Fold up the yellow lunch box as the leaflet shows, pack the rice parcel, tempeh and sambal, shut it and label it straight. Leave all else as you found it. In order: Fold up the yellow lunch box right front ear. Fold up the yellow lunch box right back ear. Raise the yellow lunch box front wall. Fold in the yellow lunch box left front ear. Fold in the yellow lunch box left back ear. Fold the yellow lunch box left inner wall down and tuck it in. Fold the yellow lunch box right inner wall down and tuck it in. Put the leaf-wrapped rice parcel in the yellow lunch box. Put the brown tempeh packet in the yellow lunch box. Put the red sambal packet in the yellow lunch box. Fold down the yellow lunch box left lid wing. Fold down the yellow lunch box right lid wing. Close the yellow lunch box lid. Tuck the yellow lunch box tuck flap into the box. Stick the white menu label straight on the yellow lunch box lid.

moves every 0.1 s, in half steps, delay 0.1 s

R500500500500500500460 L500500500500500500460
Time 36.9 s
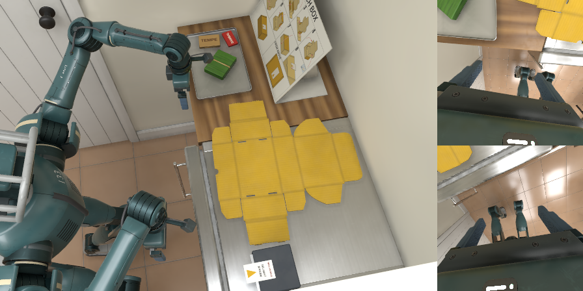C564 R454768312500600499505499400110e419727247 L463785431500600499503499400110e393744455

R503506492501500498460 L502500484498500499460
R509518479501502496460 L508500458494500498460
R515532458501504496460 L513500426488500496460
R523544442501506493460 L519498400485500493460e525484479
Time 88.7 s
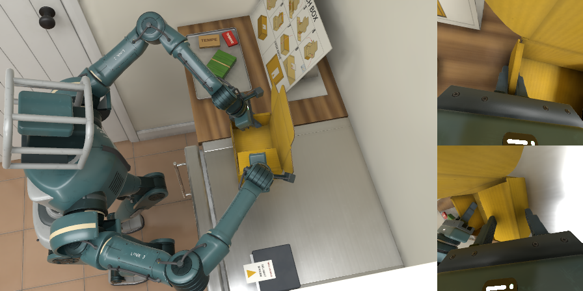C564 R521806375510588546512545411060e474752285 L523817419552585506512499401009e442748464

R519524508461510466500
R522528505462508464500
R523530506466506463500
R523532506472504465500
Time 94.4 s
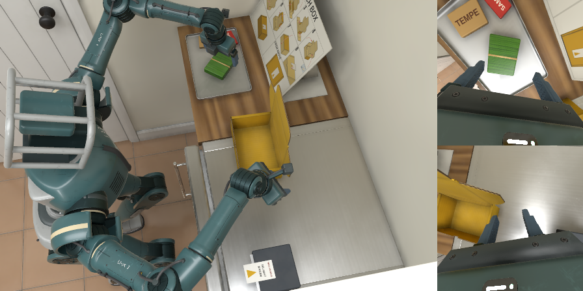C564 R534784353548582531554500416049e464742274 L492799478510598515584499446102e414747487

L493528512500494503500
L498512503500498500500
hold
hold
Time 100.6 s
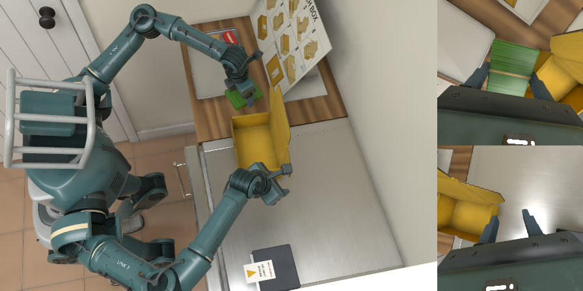C564 R533784353548582531553500415049e464742274 L512796428515599507542500409080e440744464

L529498390501526498500e543498430
L526500388501522498500e541502426
R500498500 L523500388498520499500e538504423
L523500391498520499500e536508419
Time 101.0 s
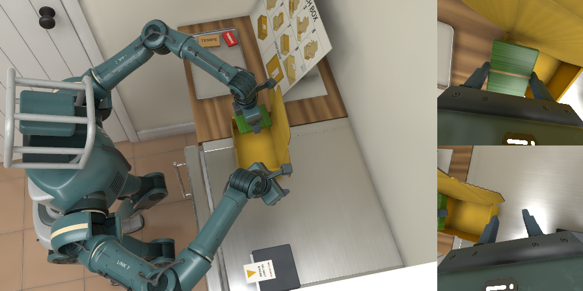C564 R533784353548582531553500415049e464742274 L517796407516598505527501404080e447744452

L522508395500520500500e532516418
L519524408500518500500e527520424
L514548444e518524458
L508566481
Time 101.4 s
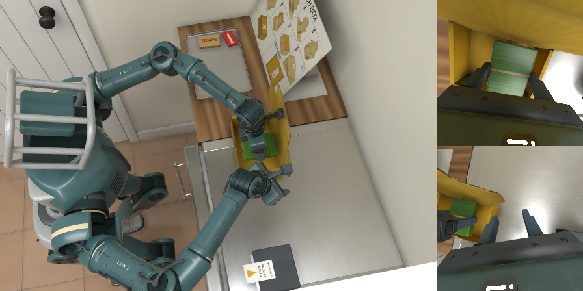C564 R533784353548582531553500415049e464742274 L521801385517599503514500401080e455749433

L504572498
L502566501
L500554500500502500500
L499540502
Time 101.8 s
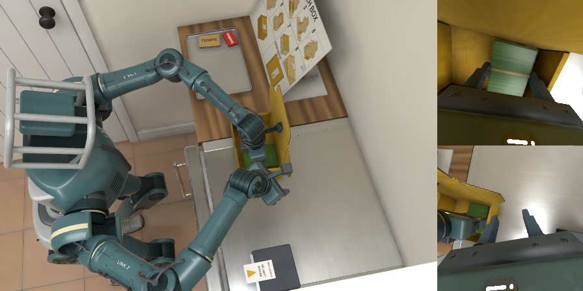C564 R533784353548582531553500415049e464742274 L522815385517599502514500401080e457755434

L499522502
hold
hold
L500500500500500500500
hold
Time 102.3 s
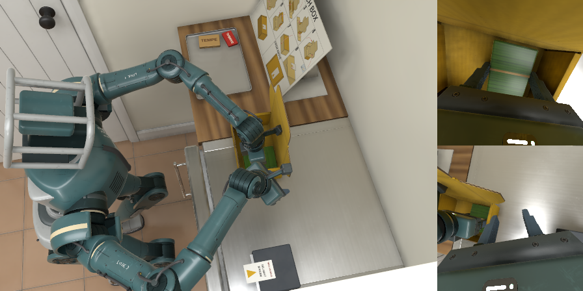C564 R533784353548582531553500415049e464742274 L522817385517598502513500401080e457756435

hold
hold
L502502501500500500507
hold
L500500500
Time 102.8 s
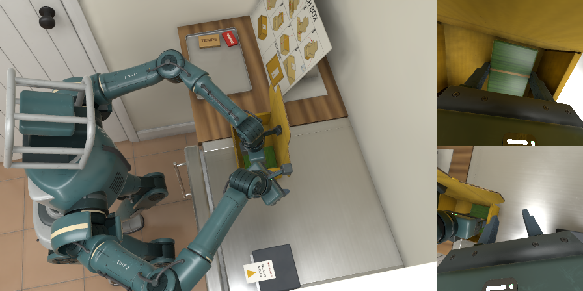C564 R533784353548582531553500415049e464742274 L522817385518598502513500401087e457756435

hold
hold
L500486500
L500466500
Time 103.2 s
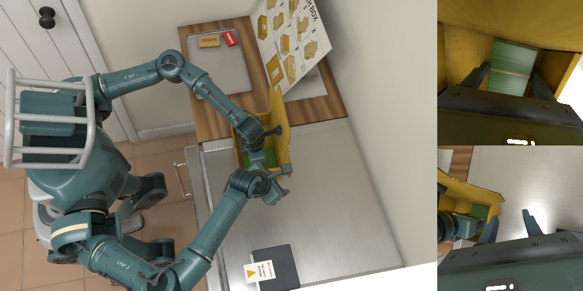C564 R533784353548582531553500415049e464742274 L522817385517598502513500401087e457756435

L500436500
L499414502
L493418528500500503500e483460512
L485438564499500504500
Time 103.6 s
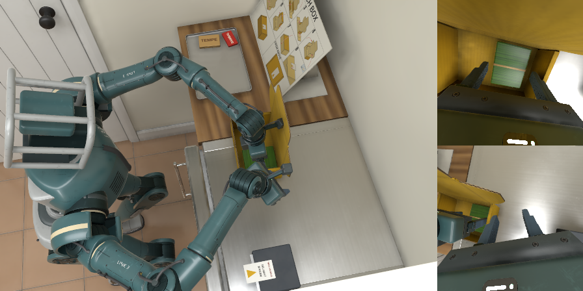C564 R533784353548582531553500415049e464742274 L522802386517598502513500401087e455749435

L478466595499500507500
L477488609499500507500
L476496614499500507500e465496582
L472498616499500507500e463498578
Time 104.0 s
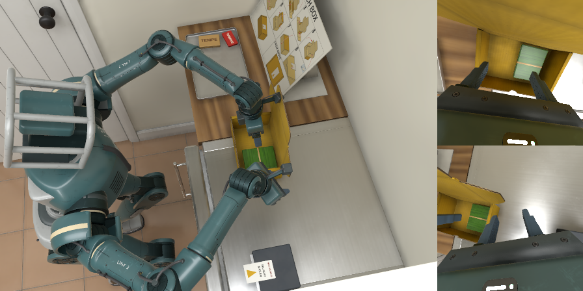C564 R533784353548582531553500415049e464742274 L518796406513599501513500401087e449747452

L469498616499502507500e459502577
L468500618501502506500e453506575
L462500618e449508574
L458502617e441510574
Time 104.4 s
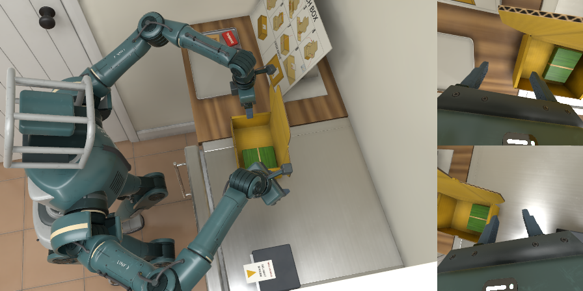C564 R533784353548582531553500415049e464742274 L512796428510600501512500401087e441748465

L454502619499502502500e437512570
L454502619e433516564
L454502619e434518557
L455502618502500501500e440516547
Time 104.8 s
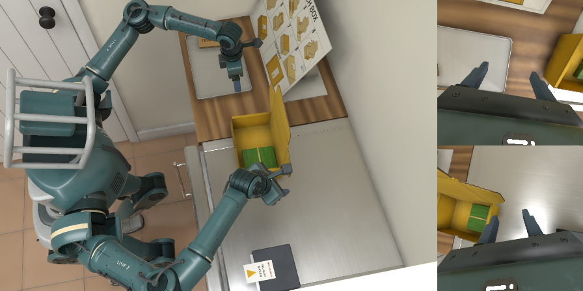C564 R533784353548582531553500415049e464742274 L503796454509600500511499401087e428750480

L455504618e442518541
L455504620502502501500e443522536
L454502619e448518530
L455502618e453516524
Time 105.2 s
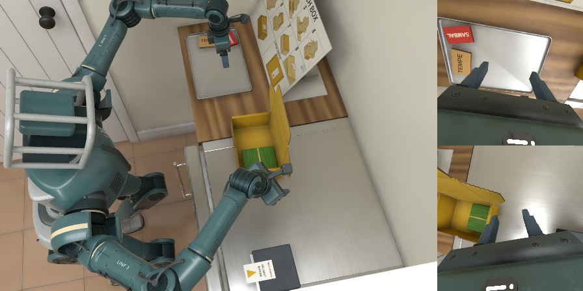C564 R533784353548582531553500415049e464742274 L492797483509600501510500400087e412756491

L456510613e461518520
L460518608e469522516
L470532576500502500500e480518512
L484546539
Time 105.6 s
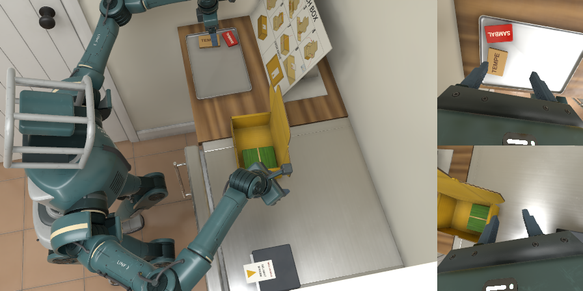C564 R533784353548582531553500415049e464742274 L483799506509600501509500400087e405760495

L496536512
hold
L501502498
hold
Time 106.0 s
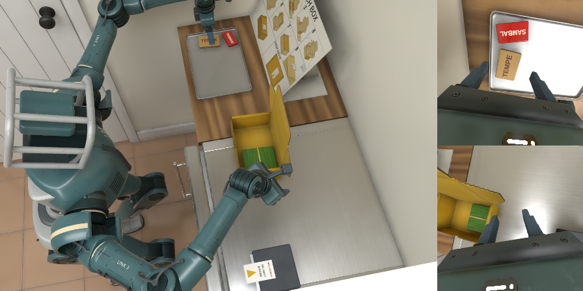C564 R533784353548582531553500415049e464742274 L482805509509600500509500400087e404761495

L501502498500500500497
L500514500502500501496
L502530501502500501497
L503542502
